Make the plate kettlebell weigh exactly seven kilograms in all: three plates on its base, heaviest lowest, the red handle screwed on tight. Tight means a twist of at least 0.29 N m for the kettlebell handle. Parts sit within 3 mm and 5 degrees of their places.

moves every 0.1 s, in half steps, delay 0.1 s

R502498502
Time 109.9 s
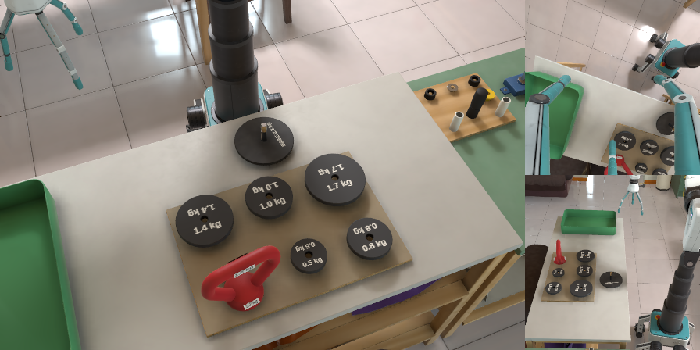C556 R388700461500600500598500519175t500404700i583548700m417548700e337612533

B503504505
B510515517
B518529531
B524540541
B526543544
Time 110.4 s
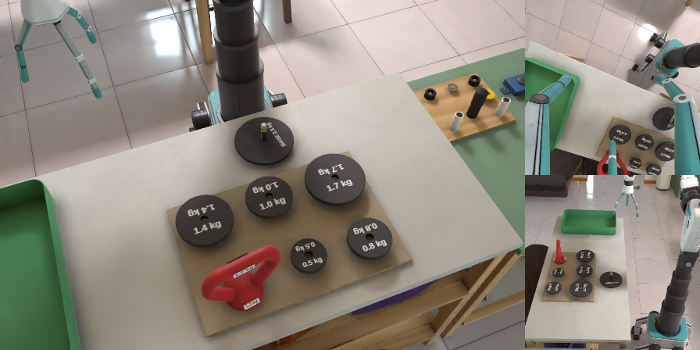C556 R402701452501600500597499525175t500404700i583548700m417548700e347611523

B524538540
B517526529
B508510514
hold
hold
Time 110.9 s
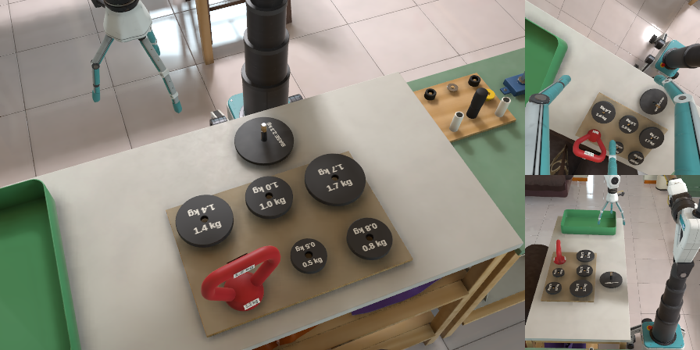C556 R437699441499600500594501535175t500404700i583548700m417548700e372612503

hold
hold
hold
hold
hold
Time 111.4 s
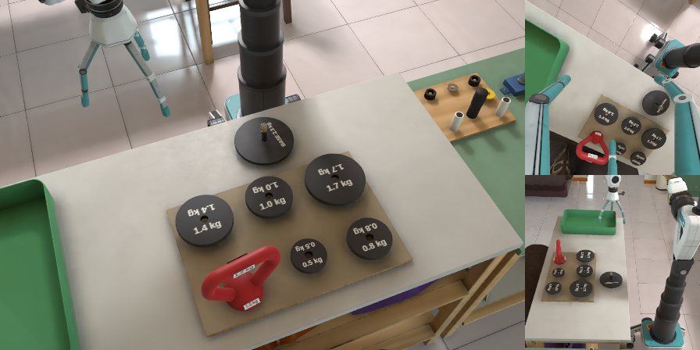C556 R432700440500600500594499535175t500404700i583548700m417548700e371612503

hold
R500498502
hold
hold
hold
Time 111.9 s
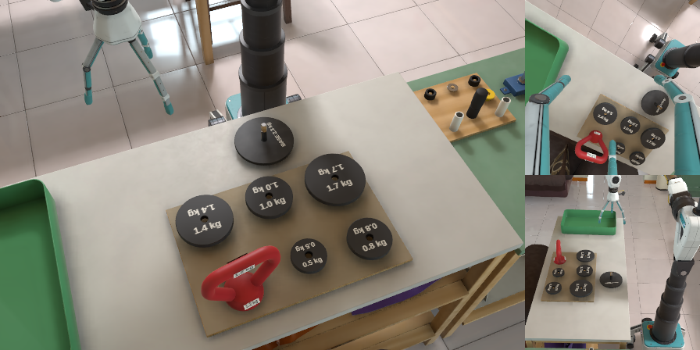C556 R433700440500600500594500535175t500404700i583548700m417548700e371612503

hold
hold
R498498504500502500500
R494498504500502498500
R490500503500504496500
R488502503500504496500e485526515
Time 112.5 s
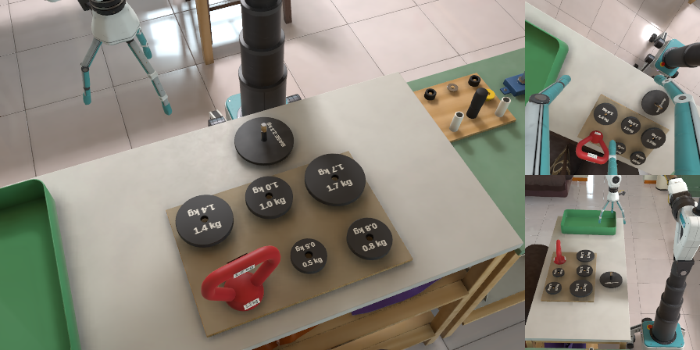C556 R432700441501600500594499534175t500404700i583548700m417548700e371613503

R488504505502504496500e485526515
R488504505502506494500e485532515
R490506505501506492500e481540519
R490510505501506490500e481548519
R496512506503504490500e483556515
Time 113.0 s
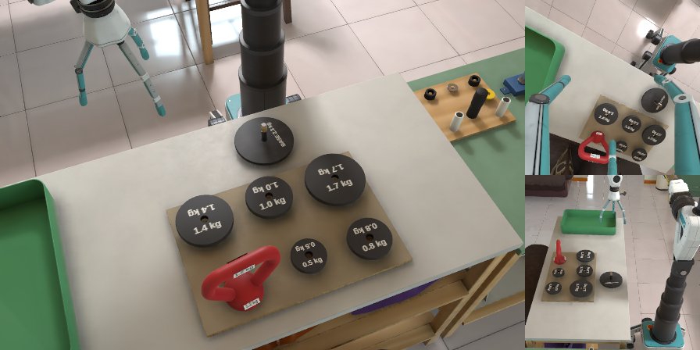C556 R430701441506600501595494530175t500404700i583548700m417548700e368618507

R502514506503504490500e487560511
R508516505505502488500e489568509
R516518503505500488500e496570500
R526518502505498486500
R536520499505496486500e503572490
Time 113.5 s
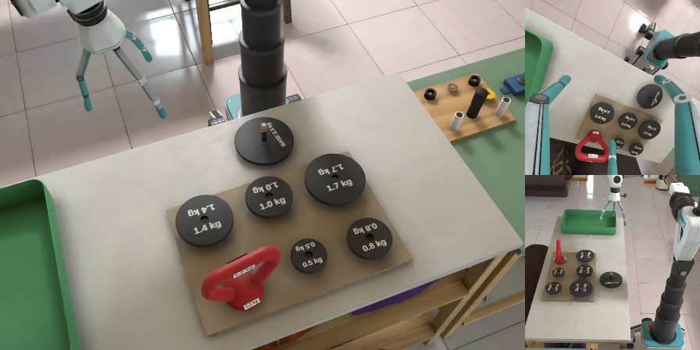C556 R431705442515599504595485528175t500404700i583548700m417548700e365631509

R548520499505494486500e511572481
R562516496505490486500e520576471
R572514495505486486500e526566464
R578510495503484486500e531558460
R586506494501482488500e539554453
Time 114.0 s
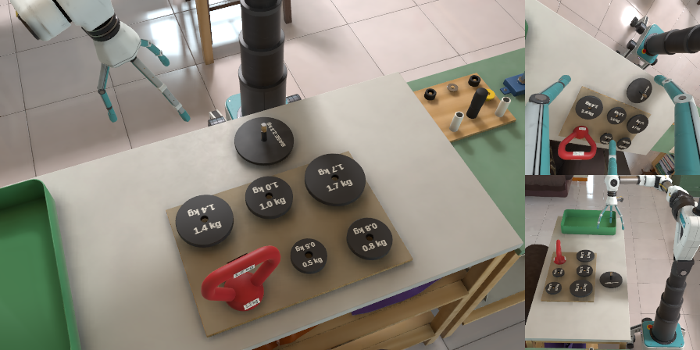C556 R443709441525596509590473533175t500404700i583548700m417548700e368646504

R592498494501478490500e544546447
R598492493499476492500e552538440
R600484493500474494500e556526436
R602478493498472496500e560516434
R602472495496470498500e563504431
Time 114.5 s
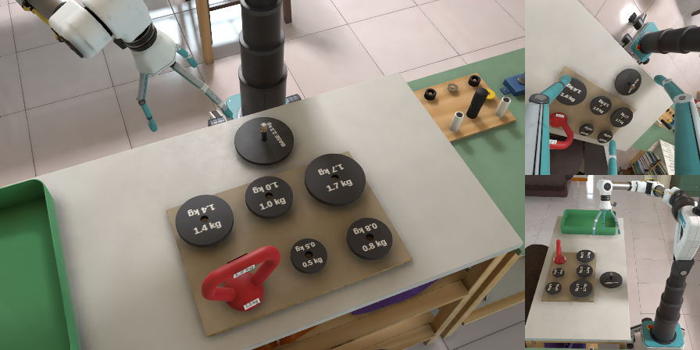C556 R463709439530594514582467548175t500404700i583548700m417548700e378657492

R600466495494470500500e564492433
R594462497492472503500e566484435
R588458498490472507500e568476437
R582456498489472509500e566468441
R576454497489472511500e564458445
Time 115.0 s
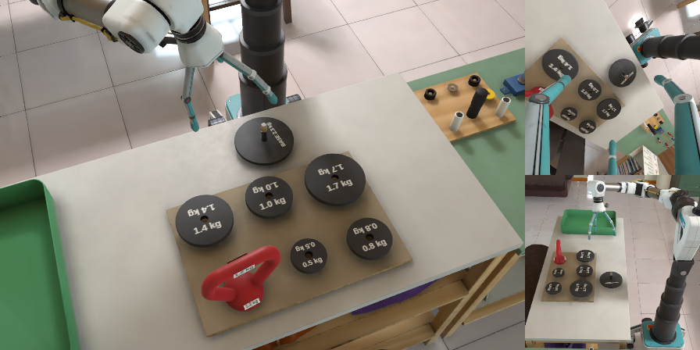C556 R482702437524596516570471566175t500404700i583548700m417548700e393655476

R568452497487474511500e561452452
R560452500487476511500e559454458
R554452498487480513500e554450464
R546454499487482513500e552450468
R540456499487484513500e544450475
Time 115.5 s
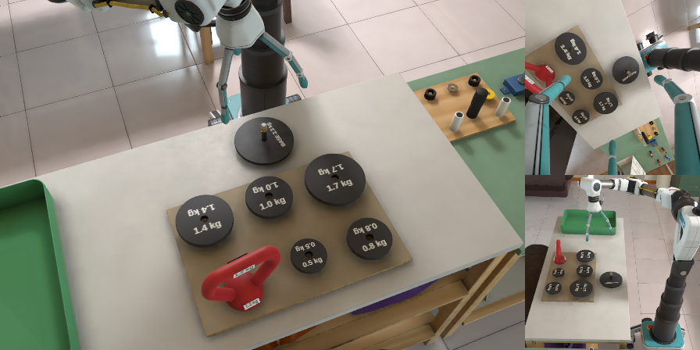C556 R495693436513599511558483579175t500404700i583548700m417548700e407646465

R534460500487484513500e541450479
R528464500487488511500e535452484
R522468498489490511500e527458488
R518472499491492509500e524468492
R514476501492494507500
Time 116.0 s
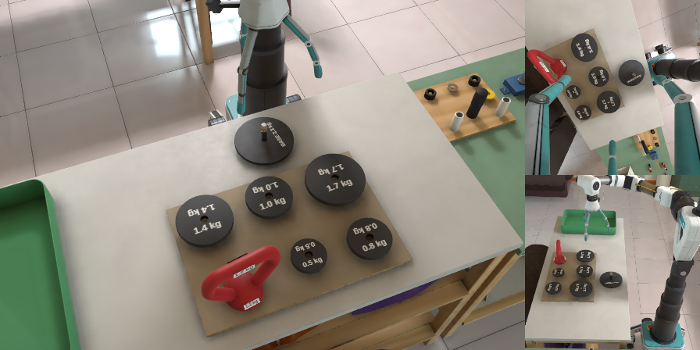C556 R501685434503600503551496586175t500404700i583548700m417548700e416635460

R512482501494494506500
R506488504
hold
hold
hold
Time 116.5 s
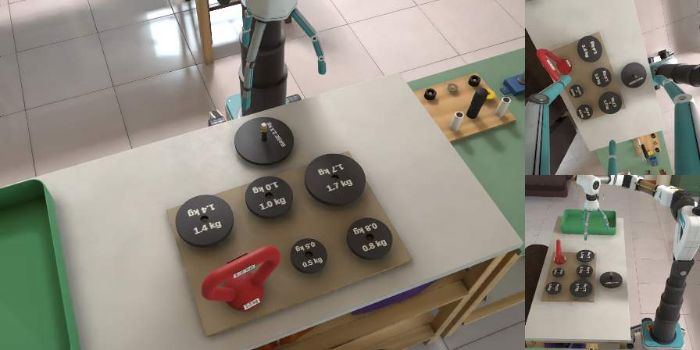C556 R502683434500600500548500587175t500404700i583548700m417548700e420632459

hold
hold
R502496504
R504496506
hold
R504496506
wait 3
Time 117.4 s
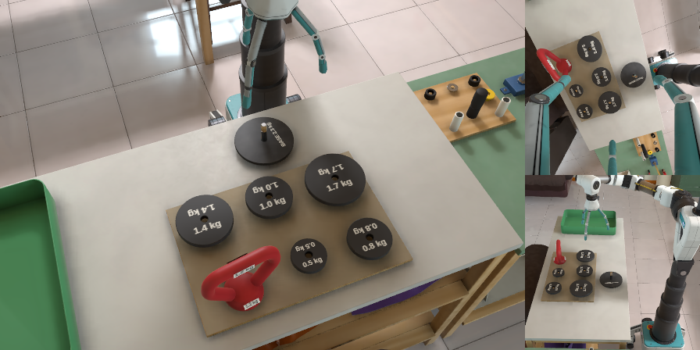C556 R502682434500600500548500587175t500404700i583548700m417548700e420631459

R502500504
R502506504e492508503
R500516504e494522500
R500526502e494532500
R500536502e496542500
R502546502e494550498
R502552504e496560498
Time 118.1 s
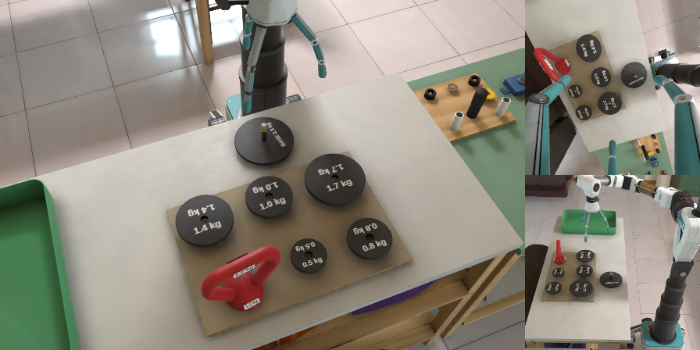C556 R502686434500600500548500587175t500404700i583548700m417548700e420636459

R502554502e498566498
R500556502e498568498
R502548502e498560498
R502542504e496552498
R502542504e496552496
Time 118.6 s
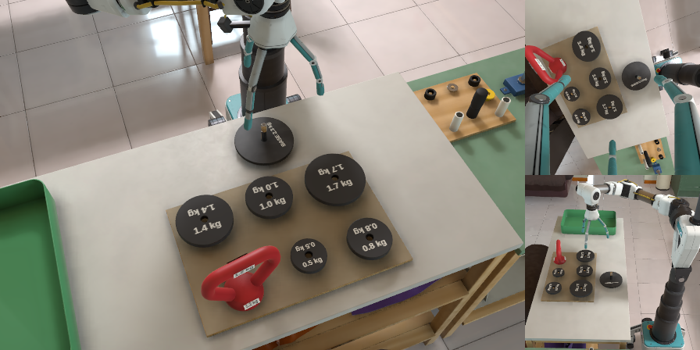C556 R502698434500600500548500587175t500404700i583548700m417548700e420649458

R500550504e496560496
R500554502e498566496
R500548502e498560496
R502542504e498552496
R502542504e498548496
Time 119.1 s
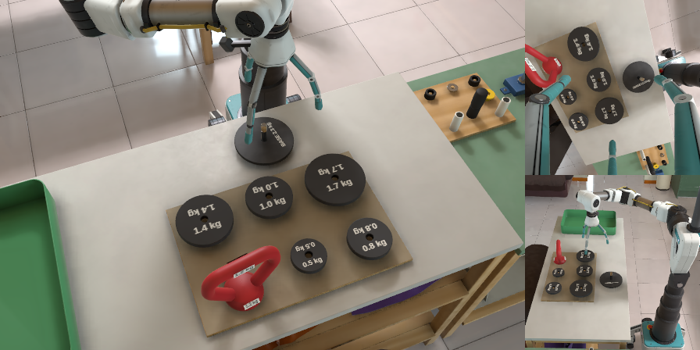C556 R502709434500600500548500587175t500404700i583548700m417548700e421661457

R502538504e496544494
R502544502e498554494
R502546502e497556492
R502552502e497564492
R500550502e497562492
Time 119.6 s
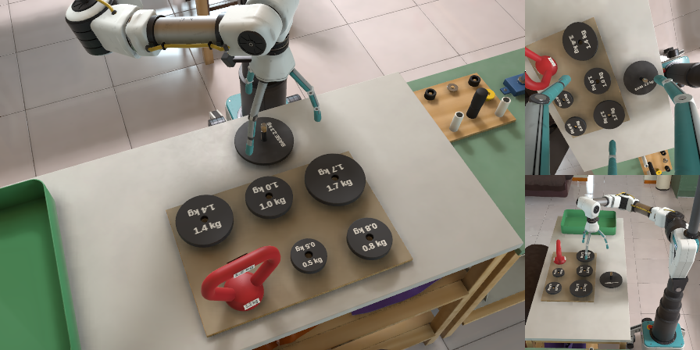C556 R503719434500600500549500587175t500404700i583548700m417548700e421671456

R500550502e497560492
R500548504502500500500e497556492
R502542504e497554490
R502548502e497560488
R502552502e499564488
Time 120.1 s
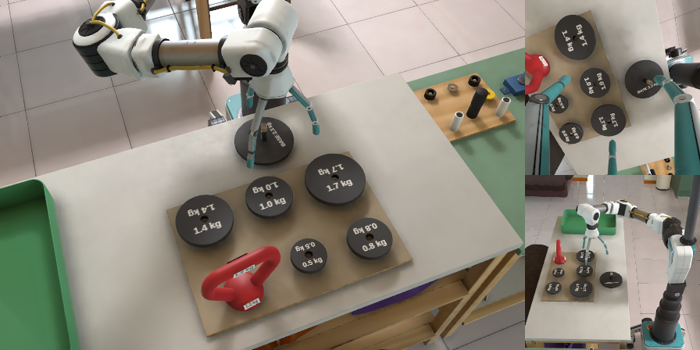C556 R503730434500600501548499587175t500404700i583548700m417548700e421684454

R500552502e497564488
R500550502e497562488
R500546504e497562486
R502550504e499566484
R502552504e499568484
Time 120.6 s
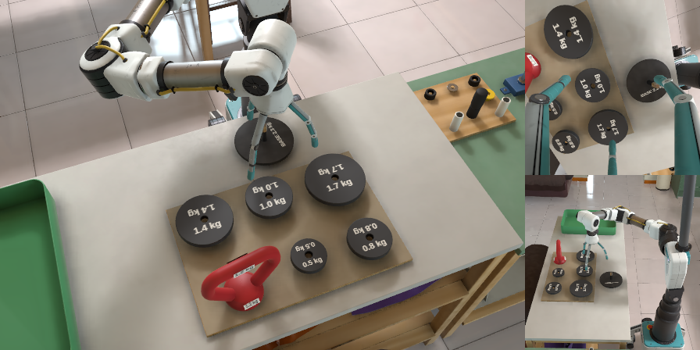C556 R503741434500600501548499587175t500404700i583548700m417548700e420697451

R500550502e499568484
R500548502e499566484
R500544504e501564482
R502538504e503564480
R500528504498500500500e503554482
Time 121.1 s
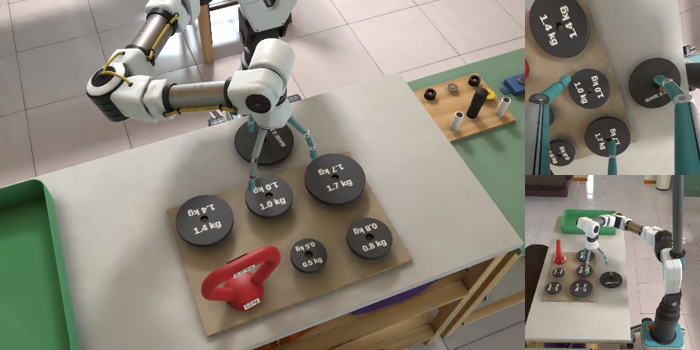C556 R503752434500600501549499587175t500404700i583548700m417548700e421710447

R500516504e499538490
Re500522496
hold
hold
hold
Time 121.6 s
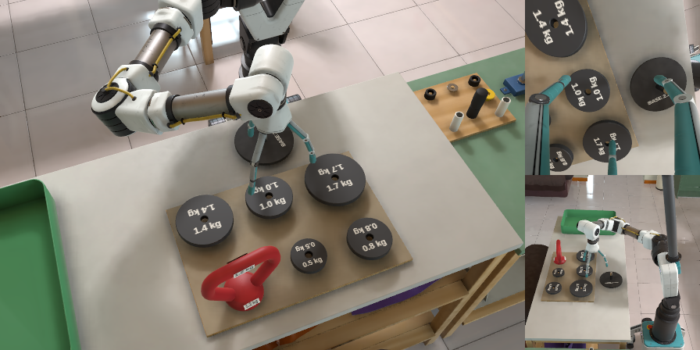C556 R502756434500600500549500587175t500404700i583548700m417548700e422718445

hold
hold
R522498500t500505500i496498500m504498500e512490495
R546500499e529474488
R580498496t500505500i496498500m504498500e557452478
R604500497t500504500i496498500m504498500e573436477
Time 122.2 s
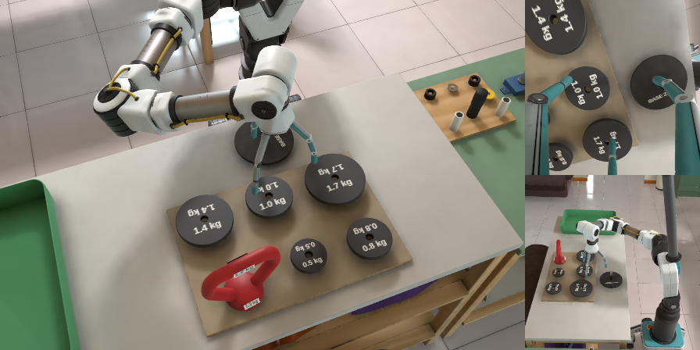C556 R505756434500600500548500587171t500408700i580546700m420546700e424716444

R620500494t500505501i494497502m506497502e587424478
R626500493t500517504i478487505m522487505e595426481
R624506491t500503501i497498501m503498501e599446485
R614514492t500511501i487492502m513492502
R584526494t500491497i512507496m488507496
